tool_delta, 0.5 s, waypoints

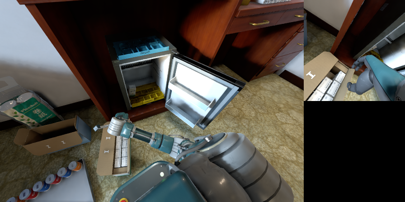R -202 664 324, -3 100 3, -18 -3 98, 45, tips 15 17 124, 24 77 125, 6 78 125, -10 40 66, -22 39 60. Base. Head -32 52. Camera 939, 0 79 61, 100 0 0

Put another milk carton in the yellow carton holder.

R546462593513498507501t500499500i500499500m500499500r500500500l500500500 B500500500 E501500
